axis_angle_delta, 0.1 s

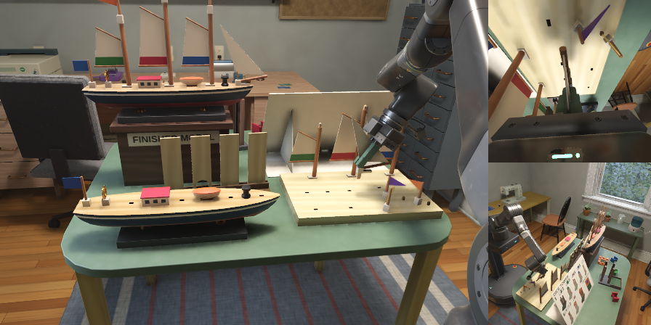R 650 -173 127, 5 50 -87, -100 9 0, 3. Base. Camera -97 303 524, 88 -18 -44, -19 -98 2

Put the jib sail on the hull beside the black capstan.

position: -1.2 5.5 1.1; rotation: 0.23 0.16 0.96 0.3; gripper: 0.0
base: 0.0 0.0 0.0
